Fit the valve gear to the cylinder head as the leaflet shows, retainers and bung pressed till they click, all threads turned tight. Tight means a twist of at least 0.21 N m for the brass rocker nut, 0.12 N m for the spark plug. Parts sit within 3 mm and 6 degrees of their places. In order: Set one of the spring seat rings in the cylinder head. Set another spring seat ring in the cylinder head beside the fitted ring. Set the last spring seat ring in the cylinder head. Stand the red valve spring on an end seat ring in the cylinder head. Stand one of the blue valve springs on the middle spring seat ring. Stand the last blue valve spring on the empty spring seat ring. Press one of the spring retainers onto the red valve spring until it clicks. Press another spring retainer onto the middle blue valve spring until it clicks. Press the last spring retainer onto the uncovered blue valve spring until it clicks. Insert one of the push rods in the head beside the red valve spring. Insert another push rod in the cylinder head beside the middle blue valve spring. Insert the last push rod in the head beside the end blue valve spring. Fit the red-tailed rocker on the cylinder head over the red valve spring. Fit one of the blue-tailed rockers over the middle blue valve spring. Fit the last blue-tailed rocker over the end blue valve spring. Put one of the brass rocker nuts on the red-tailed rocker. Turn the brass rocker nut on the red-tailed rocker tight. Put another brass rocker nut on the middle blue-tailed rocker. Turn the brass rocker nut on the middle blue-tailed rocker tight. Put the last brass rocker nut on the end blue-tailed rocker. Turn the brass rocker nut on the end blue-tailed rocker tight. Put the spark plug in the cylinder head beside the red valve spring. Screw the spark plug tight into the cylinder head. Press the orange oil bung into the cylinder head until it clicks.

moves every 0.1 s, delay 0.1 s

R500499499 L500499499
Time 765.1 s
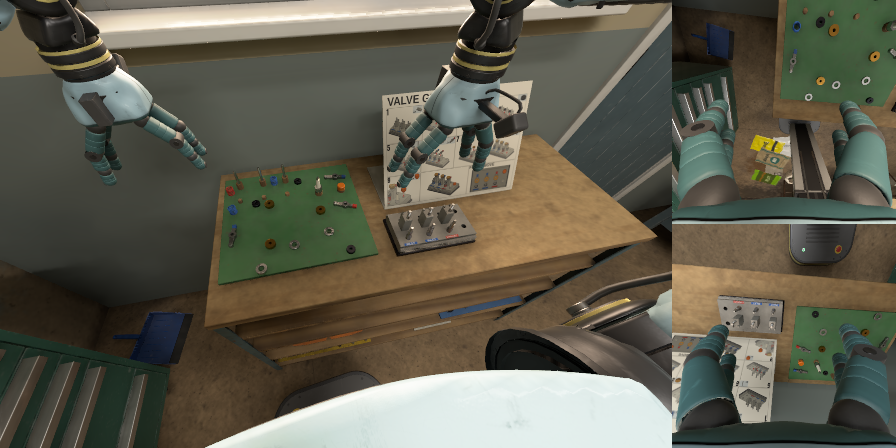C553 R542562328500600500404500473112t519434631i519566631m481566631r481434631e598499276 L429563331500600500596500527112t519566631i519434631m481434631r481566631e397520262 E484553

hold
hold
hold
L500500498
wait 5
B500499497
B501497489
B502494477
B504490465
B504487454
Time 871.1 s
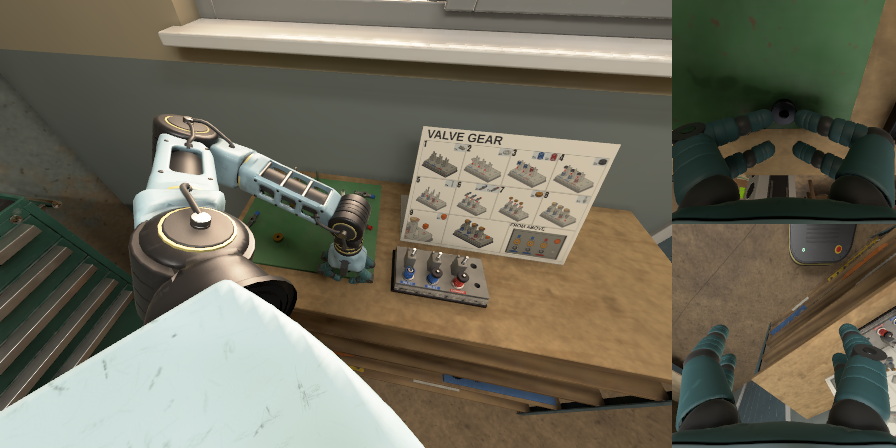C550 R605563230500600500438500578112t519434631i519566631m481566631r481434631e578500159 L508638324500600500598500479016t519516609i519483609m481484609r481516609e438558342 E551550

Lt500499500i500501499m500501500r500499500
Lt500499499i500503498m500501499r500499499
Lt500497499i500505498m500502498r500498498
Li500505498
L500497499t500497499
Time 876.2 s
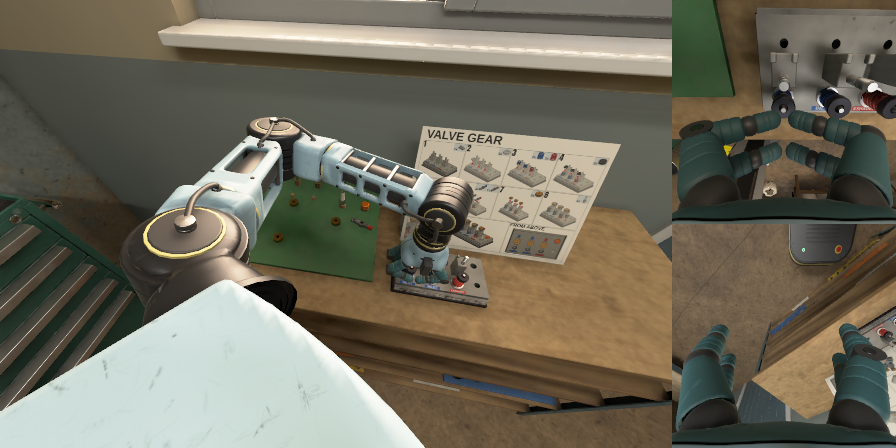C550 R605563230500600500438500578112t519434631i519566631m481566631r481434631e578500159 L543619315501600500598499480004t519511607i519490606m481491607r481509607e474561348 E551550

L499485500t500500501i500500501m500500501r500500501
L499484500t500501501i500498502m500498502r500502502
L499486500t500499500i500501500m500501500r500498500
Lt500500501i500499501m500499501r500500501
Lt500499499i500502499m500502499r500498498
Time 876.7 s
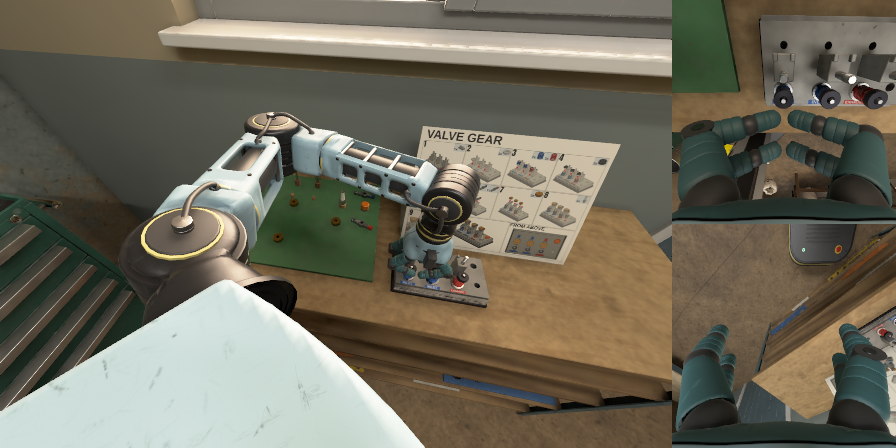C550 R605563230500600500438500578112t519434631i519566631m481566631r481434631e578500159 L543614315501600500598499480004t519510608i519490608m481490608r481509608e474559348 E551550

Lt500500501i500500501m500500501r500501501
hold
L499497500t500500501
L499488499
L499479499
L499474499500500501500
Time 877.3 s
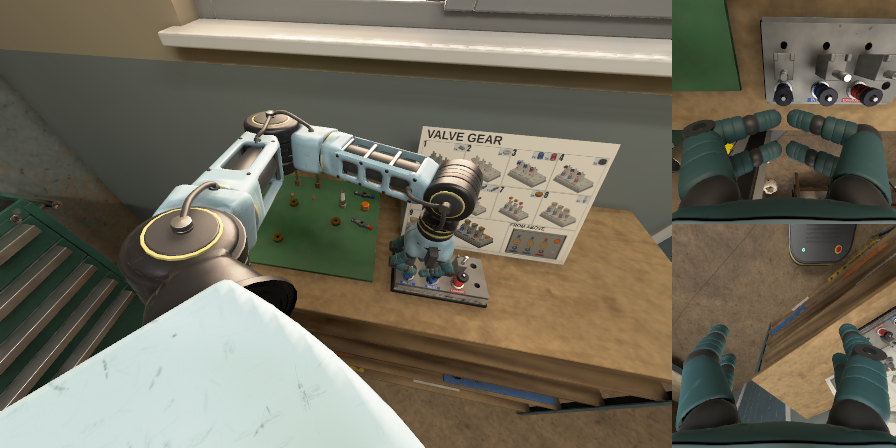C550 R605563230500600500438500578112t519434631i519566631m481566631r481434631e578500159 L543611315501600500598499480004t519510609i519490609m481490609r481510609e474558348 E551550

L499475499
L499483500
hold
hold
hold
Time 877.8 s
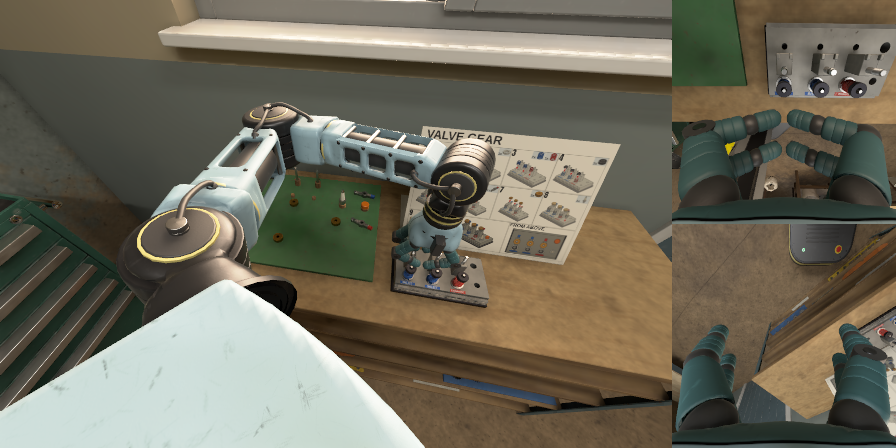C550 R605563230500600500438500578112t519434631i519566631m481566631r481434631e578500159 L543604315500600500598500480004t519510609i519490609m481490609r481510609e475556348 E551550

L499499499
hold
Lt500501501i500500501m500499501r500501501
Lt500508510i500492510m500491510r500509510
Lt500526520i500473521m500473521r500527521
Lt500546521i500454522m500454522r500546522
Lt500547512i500455514m500455514r500545514
Li500468505m500468505
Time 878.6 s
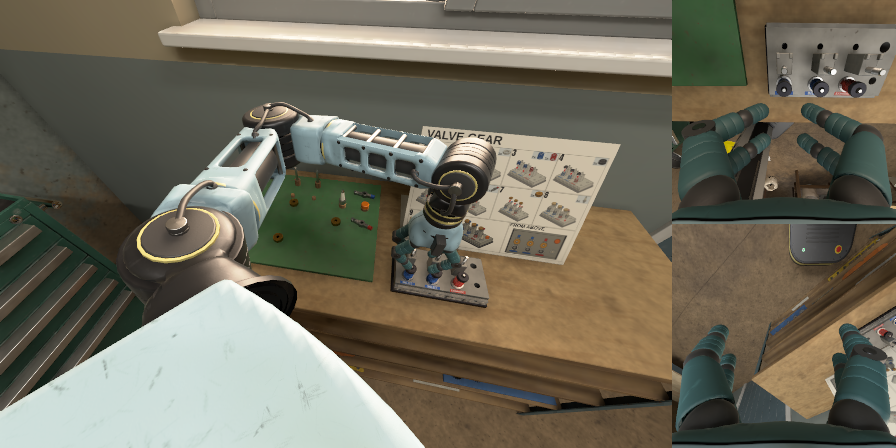C550 R605563230500600500438500578112t519434631i519566631m481566631r481434631e578500159 L543604315500600500598500480065t519542631i519461631m481462631r481539631e475556348 E551550

Li500485500
Lt500505499i500492499m500492499r500509499
Li500494499m500494499r500506499
L498498501500499500500t500492500i500506499m500506499r500493499
L495492506500496500500t500488500i500510499m500510499r500490499
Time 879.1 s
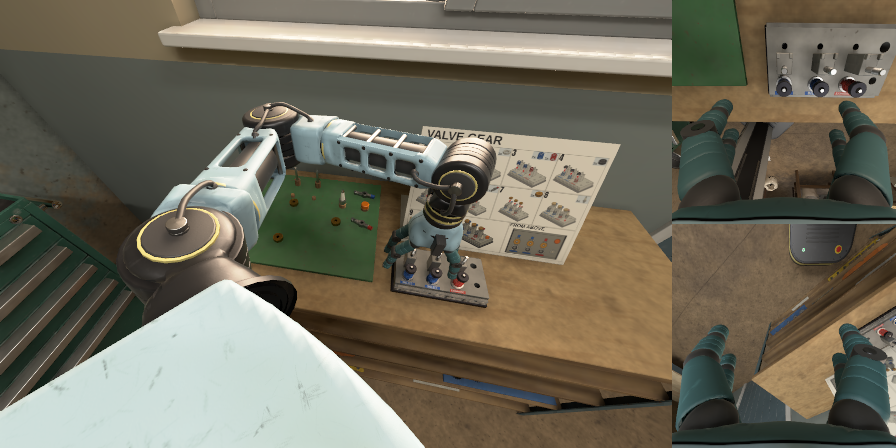C550 R605563230500600500438500578112t519434631i519566631m481566631r481434631e578500159 L543604315500600500598500480112t519566631i519436632m481436632r481564632e475556348 E551550

L491486512500491499500t500488500r500489499
L487484518500487499500t500489499i500510499m500510499r500490499
L483487523500483500500t500488500i500511500m500511500r500489500
L478494530500478500500t500488500i500512500m500512500r500488500
L474500537500474501500t500487500i500512500m500512500r500488500
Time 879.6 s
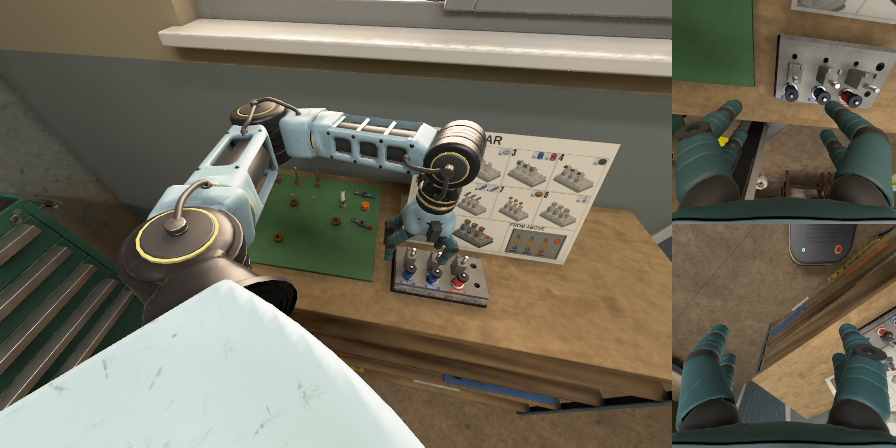C550 R605563230500600500438500578112t519434631i519566631m481566631r481434631e578500159 L539600321500600500600500495078t519546631i519452631m481452631r481548631e467554349 E551550

L471504541500471500500t500488500i500512500m500512500r500488500
L469506542501469500500t500488500i500512500m500512500r500488500
L469507543501469500500t500488500i500512500m500512500r500488500
L469507543501469501500t500488500i500512500m500512500r500488500
L469507543500469501500t500488500i500512500m500512500r500488500
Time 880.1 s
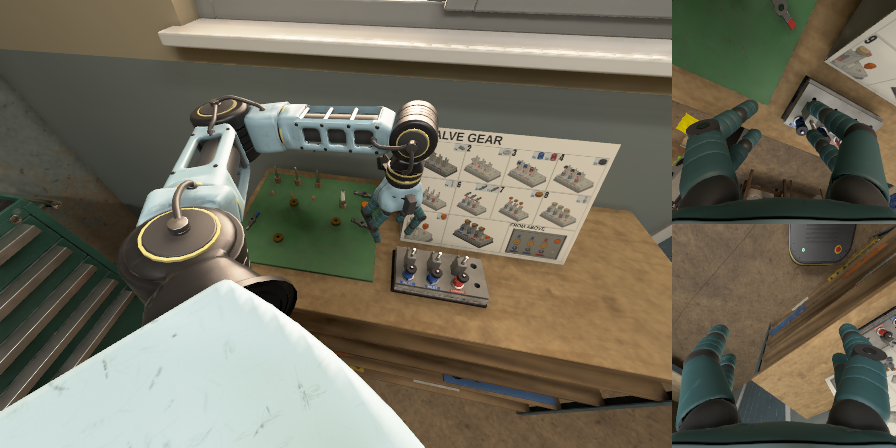C550 R605563230500600500438500578112t519434631i519566631m481566631r481434631e578500158 L529601335501600500595500530047t519530631i519467631m481467631r481533631e454554348 E551550

L469507543500469501500t500495500i500512500m500512500r500488500
L470507542501469500500t500495500i500505500m500505500r500495500
L470507542501469500500t500497500i500505500m500505500r500495500
L469507542501469500500t500497499i500503499m500503499r500497499
L469507543501469500500t500499500i500502500m500502500r500499500
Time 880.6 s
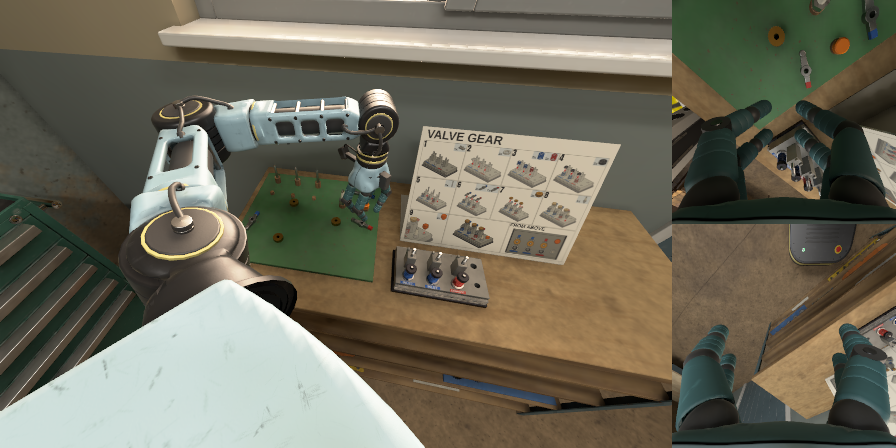C550 R605563230500600500438500578112t519434631i519566631m481566631r481434631e578500158 L518604353500600500574500567023t519519631i519480631m481479631r481520631e442553344 E551550

L469507543501469500500t500498499i500504499m500504499r500496499
L469507542500469501500t500495499i500508498m500508498r500492498
L470507542500469501500t500499500i500501500m500501500r500499500
L469507541501468500500t500501501
L468507541501468500500r500503501
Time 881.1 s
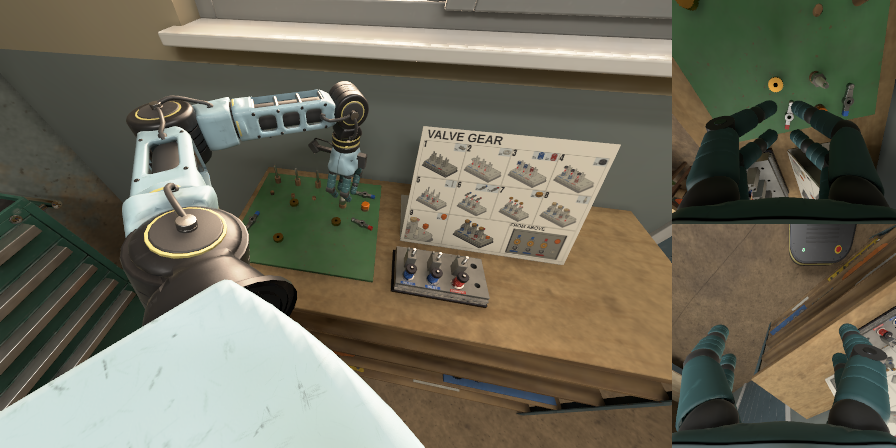C550 R605563230500600500438500578112t519434631i519566631m481566631r481434631e578500159 L505608372500600499536501593013t519515630i519485630m481485630r481515630e435552341 E551550

L466507540501467500500
L466507539501467500500
L465507538501466501500
L465507537501466501500
L467507536501468501500
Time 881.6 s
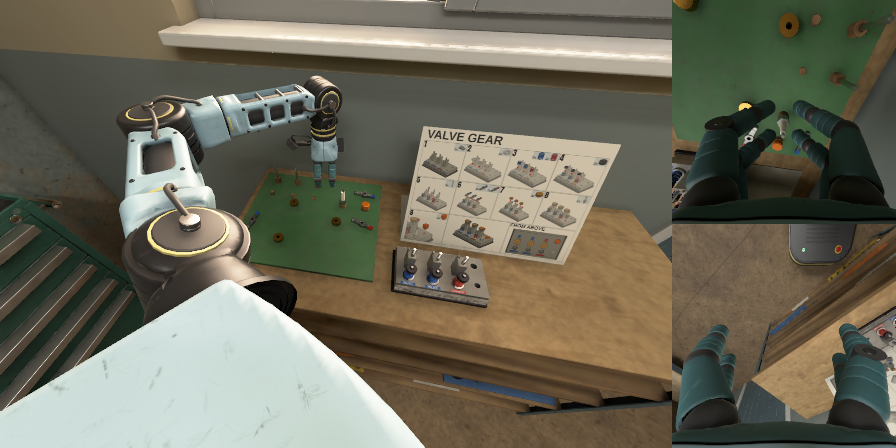C550 R605563230500600500438500578112t519434631i519566631m481566631r481434631e579500158 L492611388500600499491501600017t519517631i519483631m481483631r481517631e433551340 E551550

L473506534501473500500
L480504532501478500500
L487503530501484500500
L492502526501489500500
L496501517
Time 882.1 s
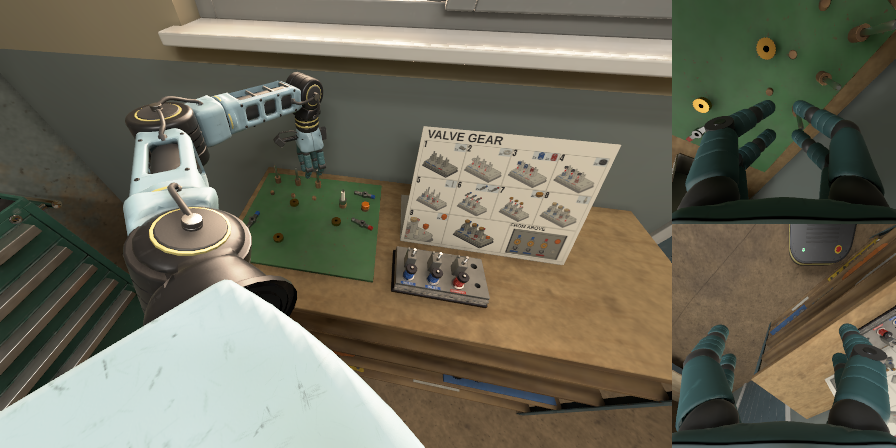C550 R605563230500600500438500578112t519434631i519566631m481566631r481434631e579500158 L484613401500600499460501592017t519517631i519483631m481483631r481517631e436552341 E551550

hold
L500499502
hold
hold
hold
hold
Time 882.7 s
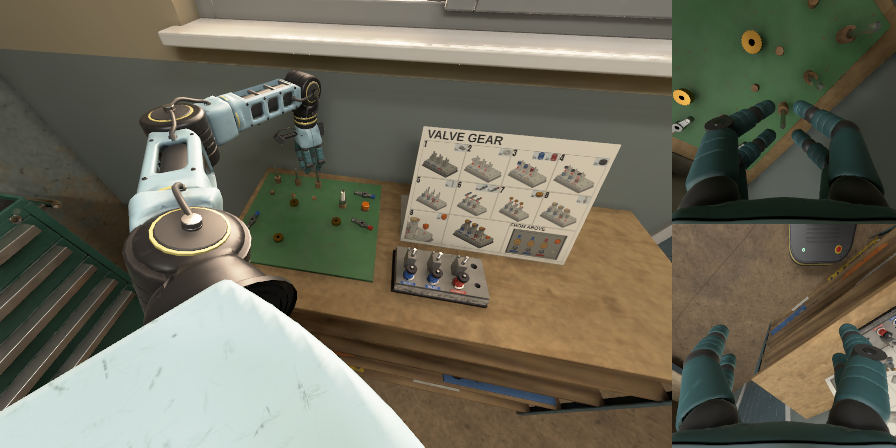C550 R605563230500600500438500578112t519434631i519566631m481566631r481434631e578500158 L483613405500600500456500590017t519517631i519483631m481483631r481517631e439553342 E551550

hold
hold
L500498499
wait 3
L501502498
L502505497499500501500
L502507497
L501508498
L501510499500500500500
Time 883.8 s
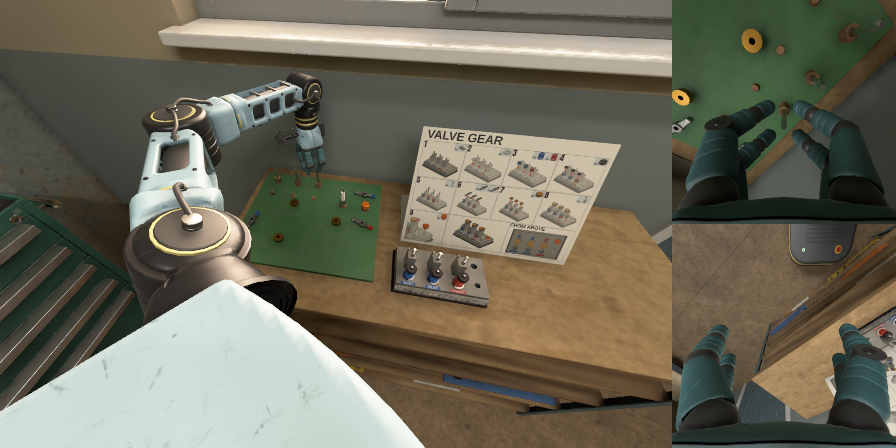C550 R605563230500600500438500578112t519434631i519566631m481566631r481434631e578500158 L483615405499600499456500590017t519517631i519483631m481483631r481517631e440554343 E551550

L500512499
L500511499e502499502
L500509499
hold
hold
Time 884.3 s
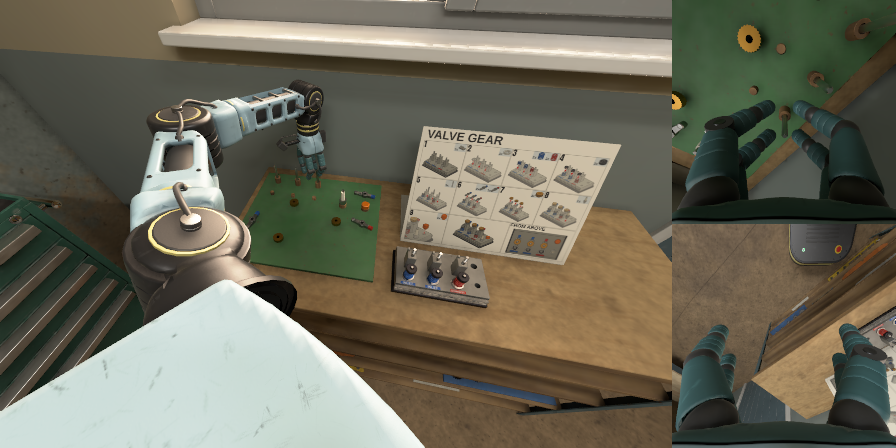C550 R605563230500600500438500578112t519434631i519566631m481566631r481434631e578500158 L484619405499600499456500590017t519517631i519483631m481483631r481517631e440554343 E551550

hold
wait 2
Lm500504499r500496499
hold
hold
Lm500504499r500496499
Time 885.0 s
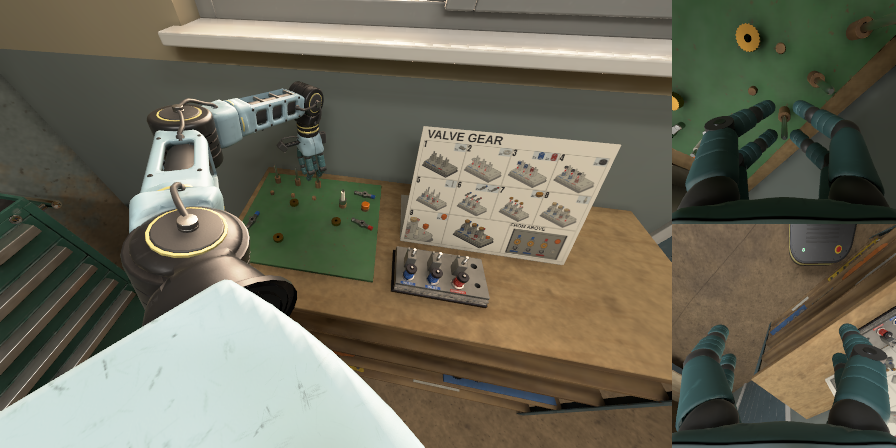C550 R605563230500600500438500578112t519434631i519566631m481566631r481434631e578500158 L484620405500600499456500590017t519517631i519483631m481487630r481513630e440554343 E551550

Lm500504499r500496499
Lm500504499r500496499
Lm500504499r500496499
hold
Lm500504499r500496499
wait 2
L500493498
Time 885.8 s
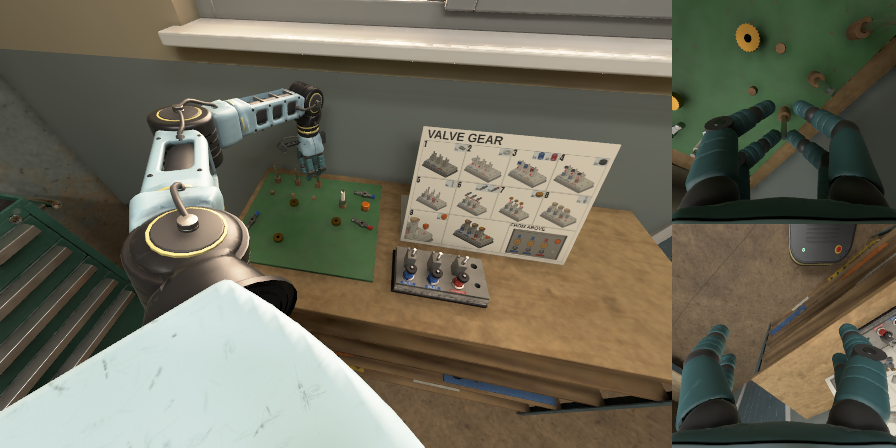C550 R605563230500600500438500578112t519434631i519566631m481566631r481434631e578500158 L484620405500600499456500590017t519517631i519483631m481490630r481511630e440554343 E551550

L500486498
L499481498
L499478497
L498475488
L498470479
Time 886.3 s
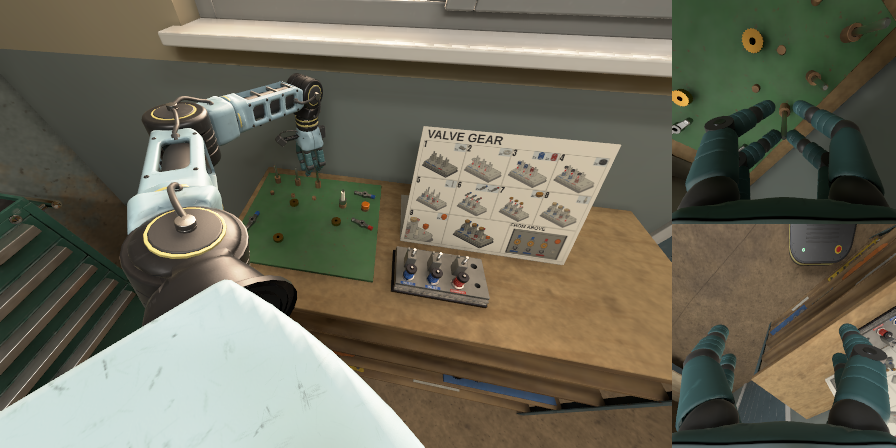C550 R605563230500600500438500578112t519434631i519566631m481566631r481434631e578500158 L483613404500600500456500590017t519517631i519483631m481489630r481511630e439553342 E551550

L500462476500503500500
L509456478500508500500
L527461477500519500500
L547474472500531500500
L562489466499541500500
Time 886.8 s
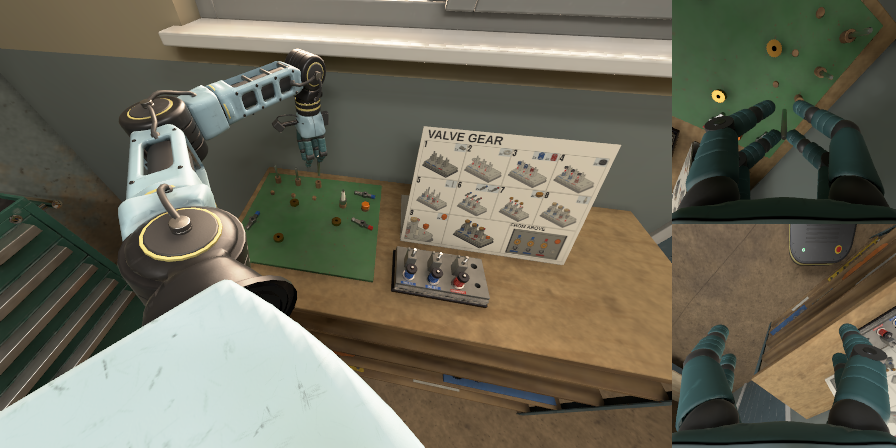C550 R605563230500600500438500578112t519434631i519566631m481566631r481434631e579500159 L488600397500600500466500594017t519517631i519483631m481489630r481511630e435550341 E551550

L569499462499546500500
L570505457499548500500
L569507453500547500500
L567508449500547499500e536503512
L566508447500546499500
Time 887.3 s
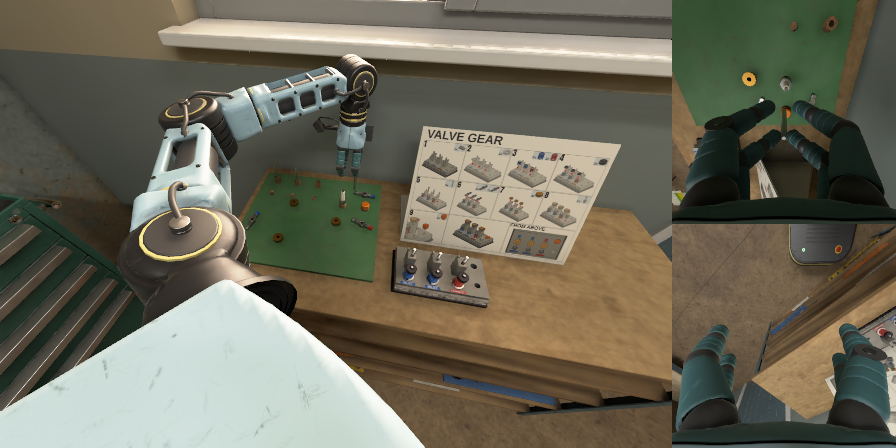C550 R605563230500600500438500578112t519434631i519566631m481566631r481434631e578500158 L516601379499600500533500594017t519517631i519483631m481489630r481511630e448553346 E551550

L566508446500546499500
L565508446500546499500
L565508447499546500500
L565508448499546500500
L566508448499546500500
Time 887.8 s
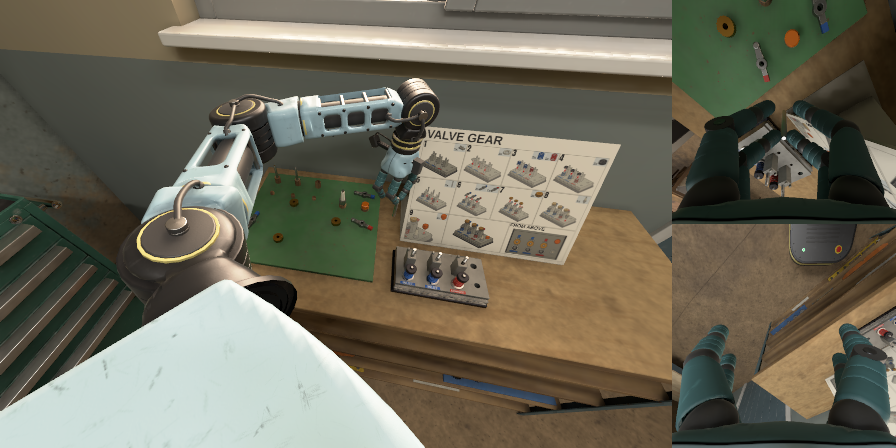C550 R605563230500600500438500578112t519434631i519566631m481566631r481434631e578500158 L542604358499600500583501556017t519517631i519483631m481489630r481511630e467555349 E551550

L567508449500546499500
L566508449500546499500
L564508450500544499500
L556507456500539499500
L545505463500532499500
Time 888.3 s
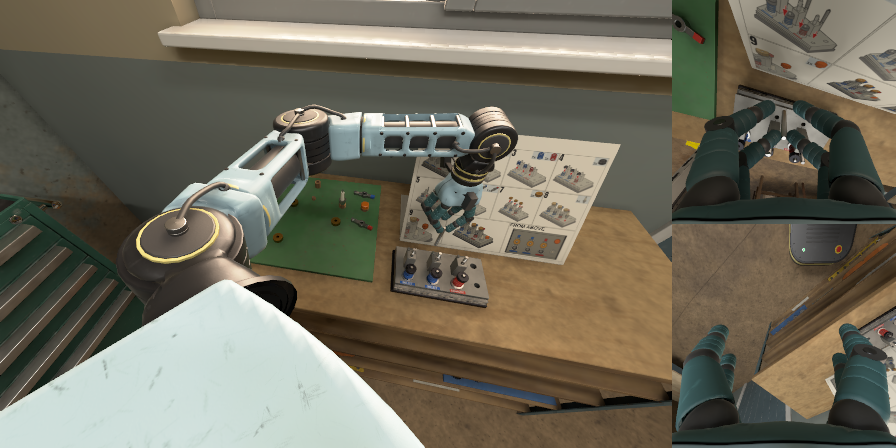C550 R604563230500600500438500578112t519434631i519566631m481566631r481434631e578500158 L568608338499600501600501498017t519517631i519483631m481490630r481511630e492557344 E551550

L528503476500520499500
L514501488
L505500496500504499500
hold
hold
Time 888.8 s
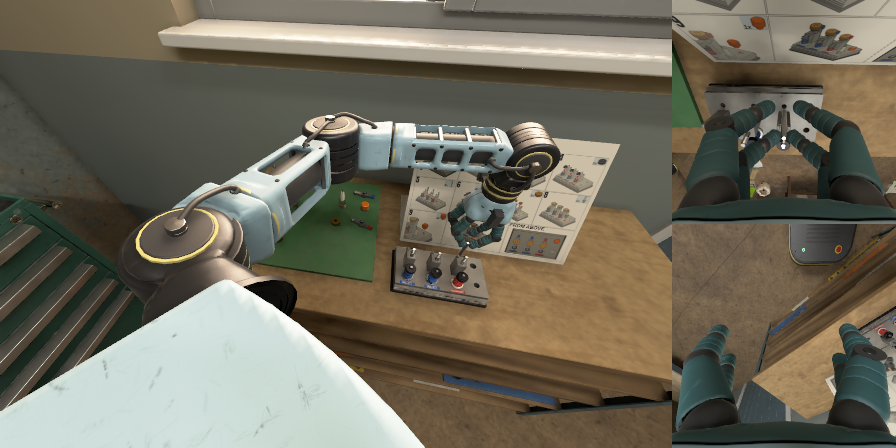C550 R604563230500600500438500578112t519434631i519566631m481566631r481434631e578500158 L575609333499600501598501480017t519517631i519483631m481490630r481511630e499557341 E551550

L499500500500500499500
hold
hold
L498503500
L497508500499500500500
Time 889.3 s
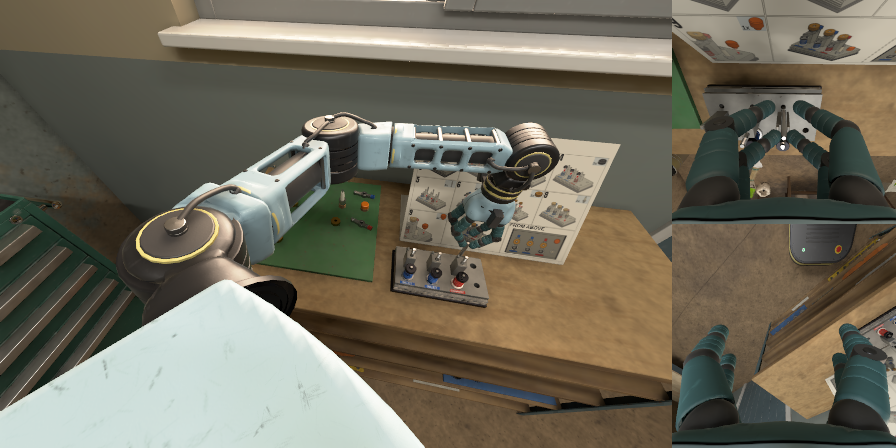C550 R604563230500600500438500578112t519434631i519566631m481566631r481434631e578500158 L575609333500600501598500480017t519517631i519483631m481490630r481511630e499558341 E551550

L497513500
L497518500
L498520500
L499520500
L499516500
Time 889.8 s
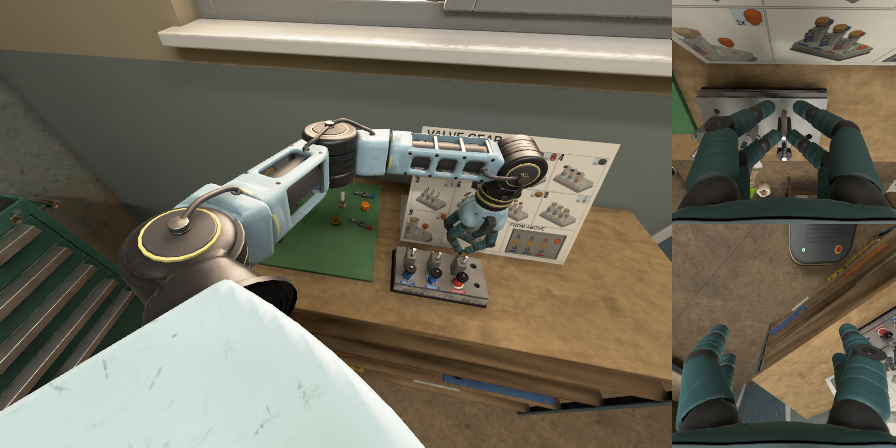C550 R604563230500600500438500578112t519434631i519566631m481566631r481434631e578500158 L575615333500600500598500480017t519517631i519483631m481489630r481511630e498560341 E551550

L499512500
hold
hold
hold
L499500499
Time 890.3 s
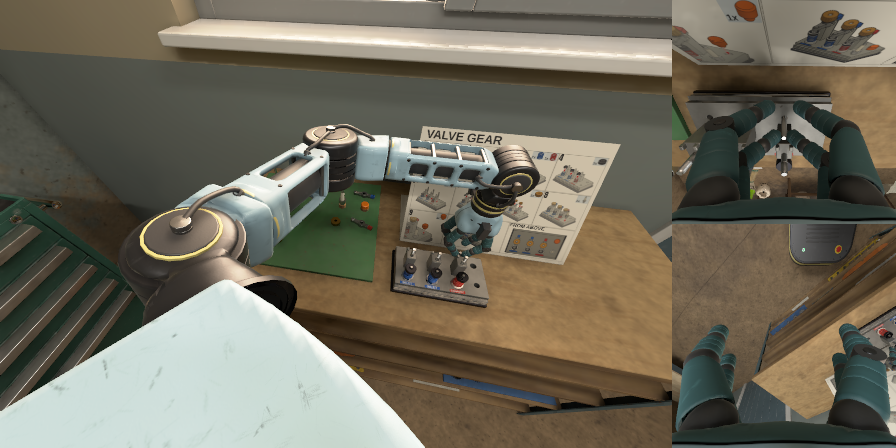C550 R604563230500600500438500578112t519434631i519566631m481566631r481434631e578500158 L575619333500600500598500480017t519517631i519483631m481489630r481511630e498562340 E551550

hold
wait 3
L498500500
hold
hold
L498499500
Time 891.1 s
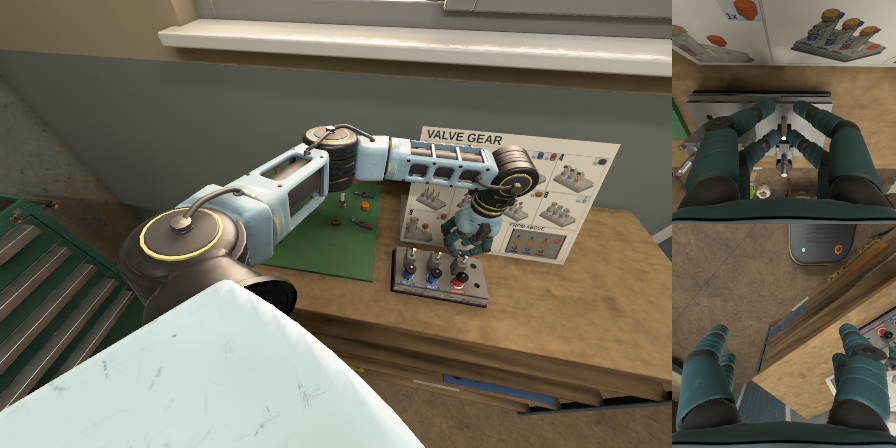C550 R604563230500600500438500578112t519434631i519566631m481566631r481434631e578500158 L575619333500600500598500480017t519517631i519483631m481489630r481511630e498562340 E551550

hold
hold
hold
Lm500502499r500498499
Lm500501500r500501500
Lt500502500i500498500m500498500r500502500
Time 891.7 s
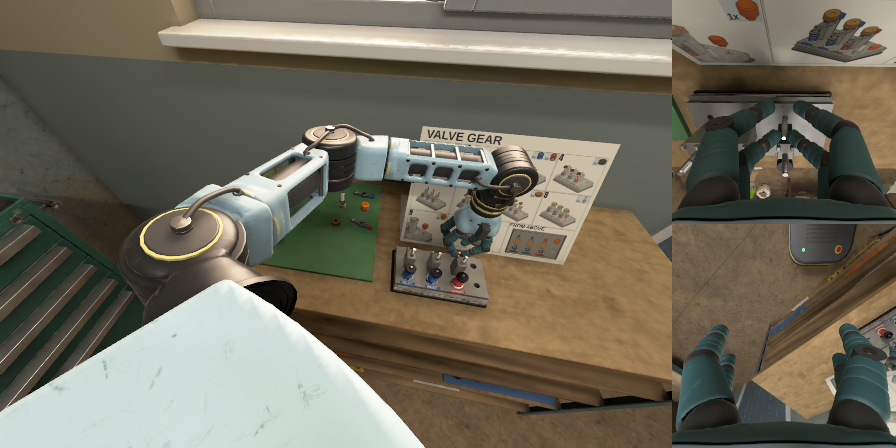C550 R604563230500600500438500578112t519434631i519566631m481566631r481434631e578500158 L574619333500600500598500480017t519517631i519483631m481489630r481511630e498562340 E551550

Lt500504500i500497500m500496500r500504500
Li500498500
Lt500502500m500495500r500505500
Li500499500m500495501r500505501
Lm500495501
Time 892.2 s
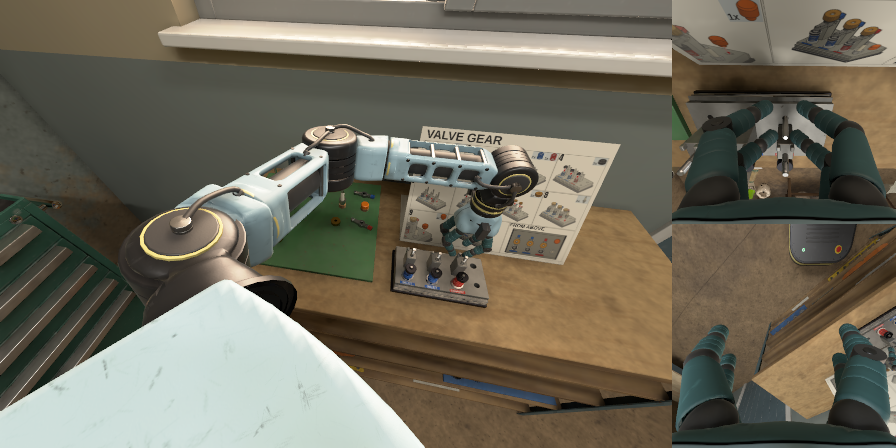C550 R604563230500600500438500578112t519434631i519566631m481566631r481434631e578500158 L574619333500600500598500480023t519521631i519481631m481485630r481516630e498562340 E551550

L499494500r500503501
L498484500m500497501r500502501
L490475505500495499500
L476470515500487499500
L459475525500477500500r500501500
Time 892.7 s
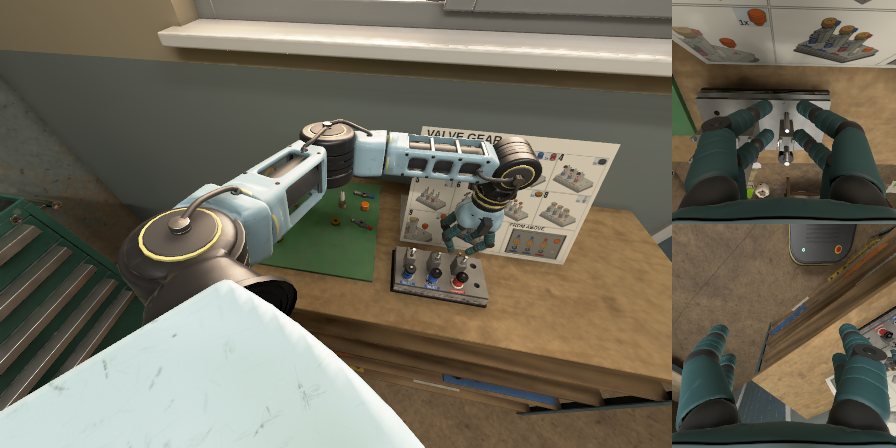C550 R604564230500600500438500578112t519434631i519566631m481566631r481434631e578500159 L572613334501600500599499485024t519521631i519480631m481480631r481519631e495559342 E551550

L444484534500468500500
L434494539500463500500
L429500542500460501500e432496512
L427502543500459501500e432493507
L428503544499458501500
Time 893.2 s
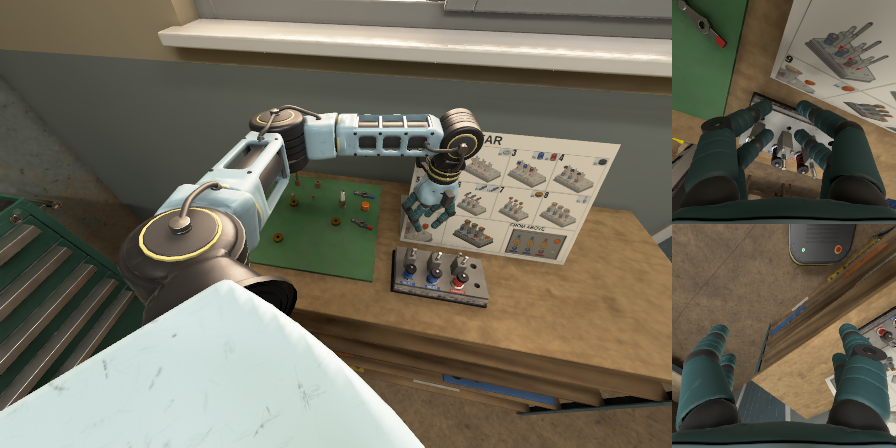C550 R604563230500600500438500578112t519434631i519566631m481566631r481434631e578500158 L549610349501600500595499532024t519521631i519480631m481480631r481520631e471557348 E551550

L429503546499459501500
L430503548499460501500
L431502549500460501500
L432502549500460501500
L432502549501460501500
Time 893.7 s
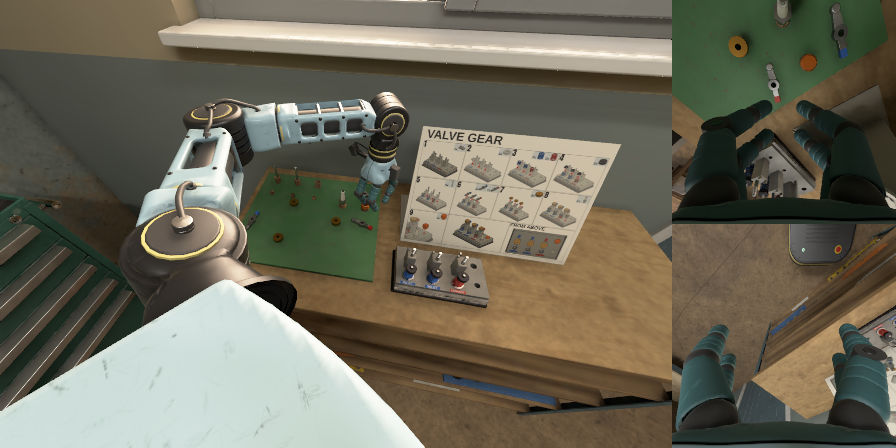C550 R605563230500600500438500578112t519434631i519566631m481566631r481434631e578500158 L522611369501600500564500577024t519521631i519480631m481480631r481520631e448555346 E551550

L431502548501460501500
L430503546501460501500
L429502545500460501500
L428502542500459500500
L426502539500458500500
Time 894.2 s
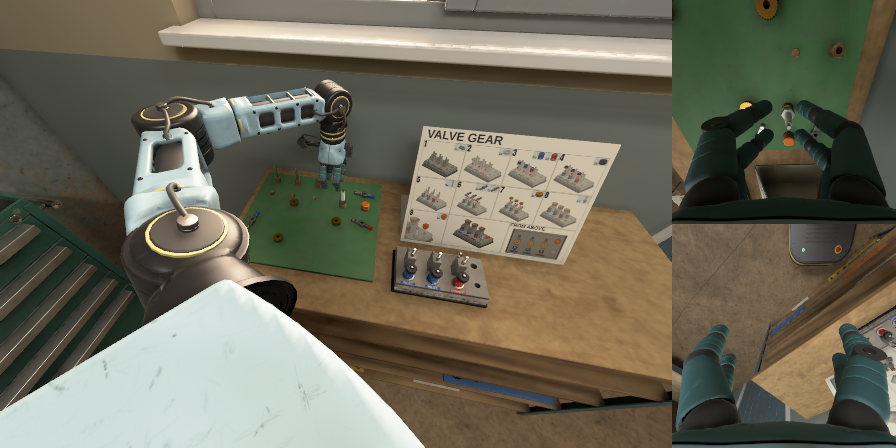C550 R605563230500600500438500578112t519434631i519566631m481566631r481434631e578500158 L495612388500600499514500599024t519521631i519480631m481480631r481520631e435552341 E551550

L425502536501458501500
L426502535501459501500
L437501535501464501500
L455501537501473501500
L474500532501483501500
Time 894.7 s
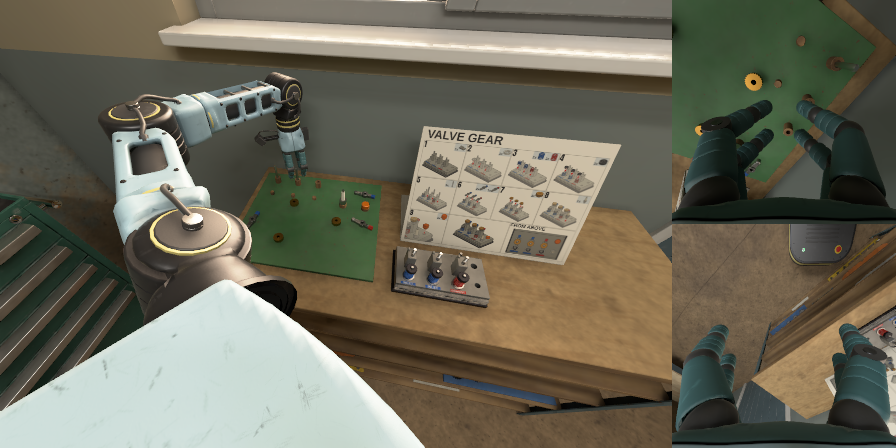C550 R605563230500600500438500578112t519434631i519566631m481566631r481434631e579500159 L469613403500600500462500593024t519521631i519480631m481480631r481520631e430550338 E551550

L488500521
hold
hold
hold
hold
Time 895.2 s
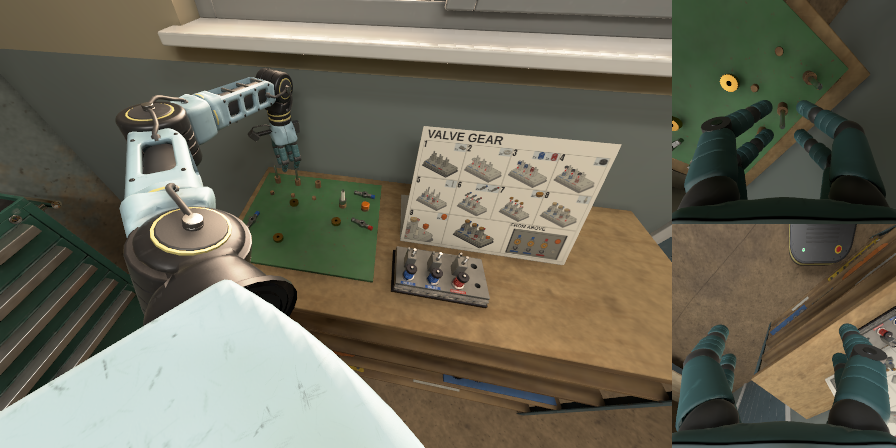C550 R605563230500600500438500578112t519434631i519566631m481566631r481434631e579500158 L465613409500600500455500589024t519521631i519480631m481480631r481520631e433551339 E551550

hold
hold
hold
L501498498
L501498498
hold
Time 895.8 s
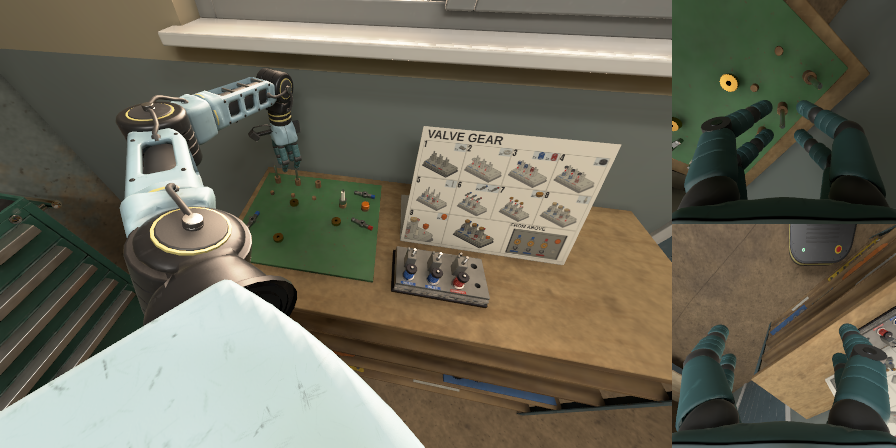C550 R605563230500600500438500578112t519434631i519566631m481566631r481434631e579500158 L466613409500600500456499590024t519521631i519480631m481480631r481520631e433551339 E551550

L501499499
hold
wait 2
L500504498500500499500t500499500m500501500r500499500
L501510497t500496499i500505499m500506499r500494499
L501514497t500497500i500503500m500503500r500497500
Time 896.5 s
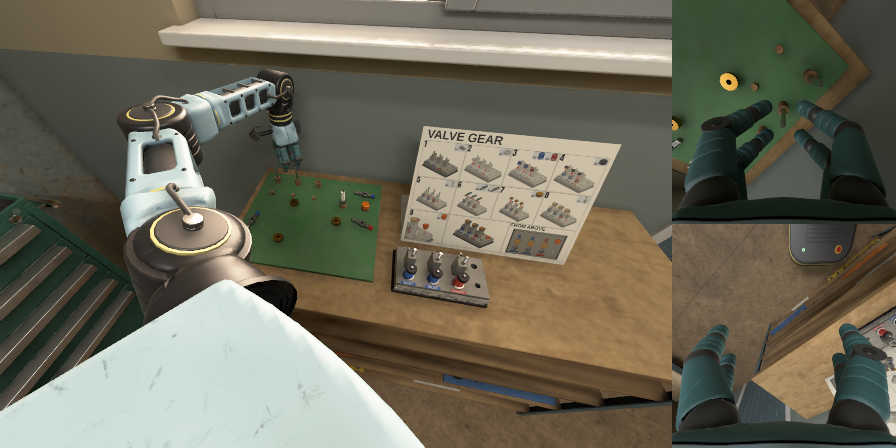C550 R605563230500600500438500578112t519434631i519566631m481566631r481434631e579500158 L466614409500600500456500590023t519520631i519481631m481481631r481519631e433552340 E551550

L501515498499500500500t500496499i500505499m500505499r500495499
L500513498t500501500i500499500m500499500r500501500
L500509499t500499500i500500501m500499500r500501500
L500505499t500500501i500499501
hold
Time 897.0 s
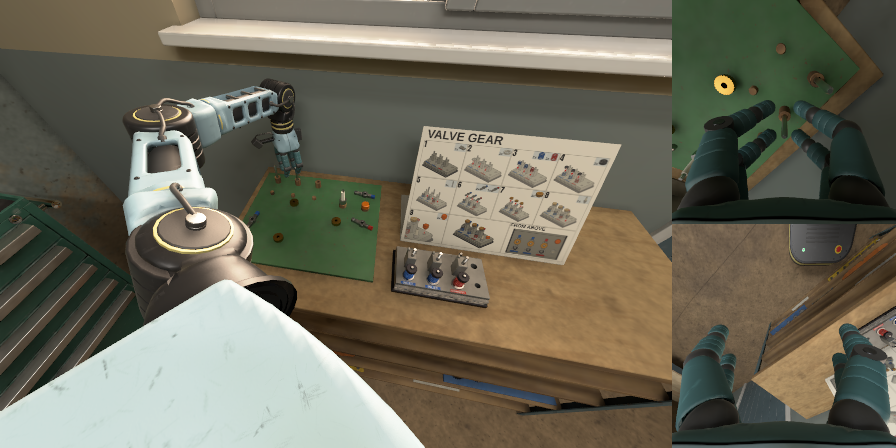C550 R605563230500600500438500578112t519434631i519566631m481566631r481434631e579500158 L466619408500600499456501590018t519517631i519483631m481483631r481517631e434553340 E551550

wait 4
Lm500504499r500496499
hold
hold
Lm500504499r500496499
Lm500504499r500496499
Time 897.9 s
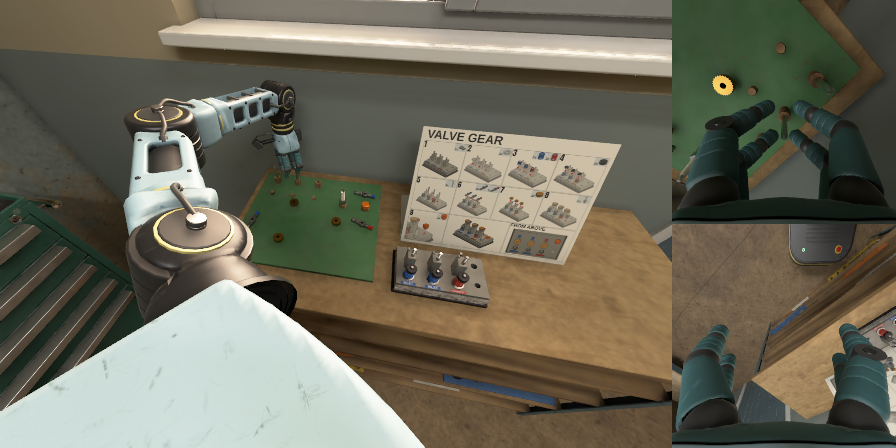C550 R605563230500600500438500578112t519434631i519566631m481566631r481434631e579500158 L466620408500600499456501590018t519517632i519483631m481488630r481512630e434553340 E551550

hold
Lm500504499r500496499
hold
Lm500504499r500496499
hold
hold
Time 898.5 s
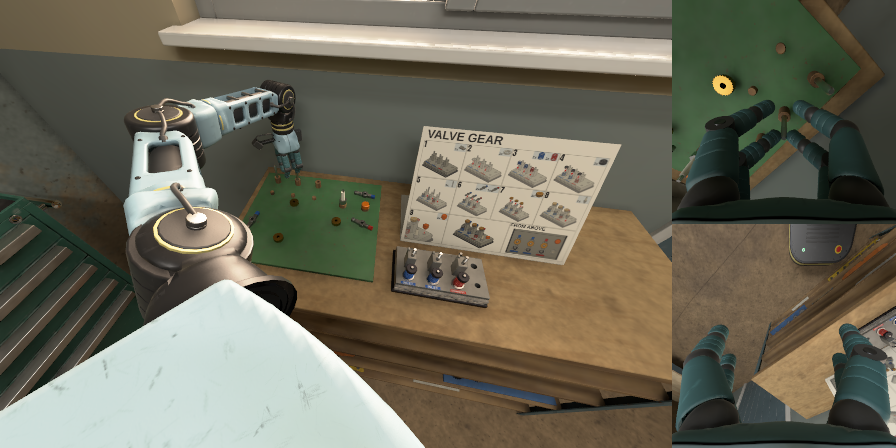C550 R605563230500600500438500578112t519434631i519566631m481566631r481434631e579500158 L466620408500600499456501590018t519517632i519483631m481490630r481511629e434553340 E551550

hold
hold
L499499498
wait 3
L500492499
L500485499
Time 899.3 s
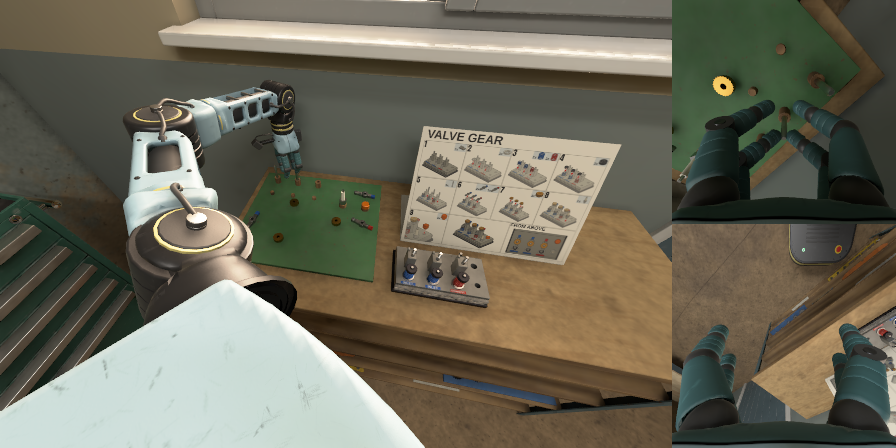C550 R605563230500600500438500578112t519434631i519566631m481566631r481434631e579500158 L466619408500600499456501590018t519517632i519483631m481490630r481511630e434553340 E551550

L500479498
L499476496
L499471486
L501467475500503500500
L516464468500513500500
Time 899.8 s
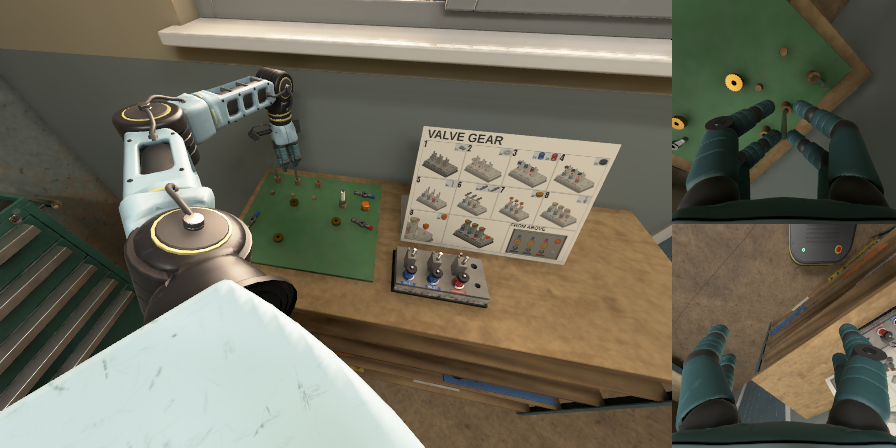C550 R605563230500600500438500578112t519434631i519566631m481566631r481434631e578500158 L466610405500600500456500590018t519517632i519483631m481490630r481511630e430550338 E551550

L534466467500524500500
L555477465500536500500
L568489463500544500500
L575499458499548500500
L576503453499549500500
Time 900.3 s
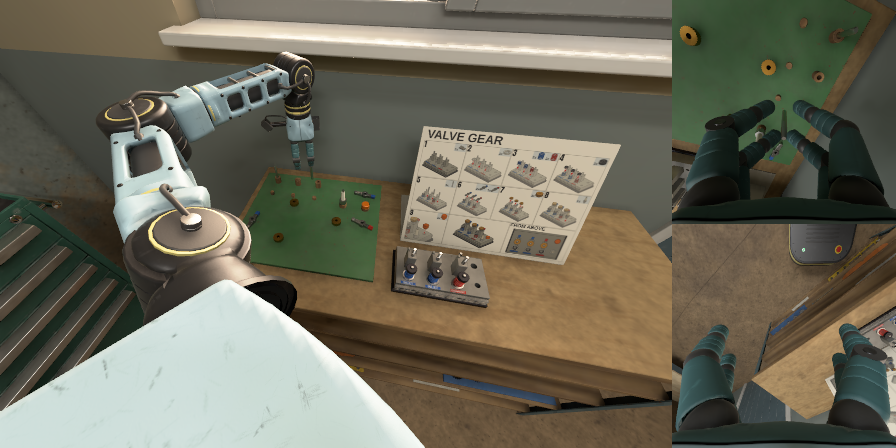C550 R605563230500600500438500578112t519434631i519566631m481566631r481434631e579500159 L486602392499600500500500600018t519517632i519483631m481490630r481511630e431550338 E551550

L575505449499549499500e526507516
L573506446499549499500e530506517
L573506445499549499500
L572506444500549499500
L572505444500549499500
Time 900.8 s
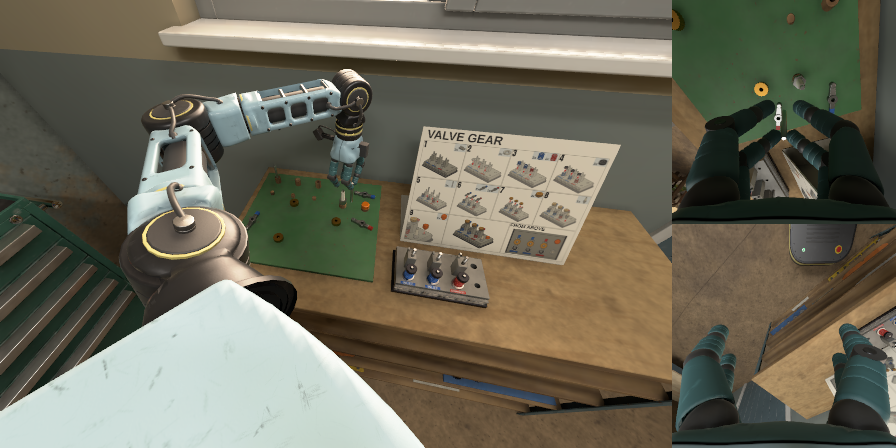C550 R605563230500600500438500578112t519434631i519566631m481566631r481434631e578500159 L515605371499600500562501579018t519517632i519483631m481490630r481511630e443553345 E551550

L572505444500548499500
L572505444499548500500
L572506444499548500500e565507508
L571506445499548499500e568505503
L569505447500547499500e570506497
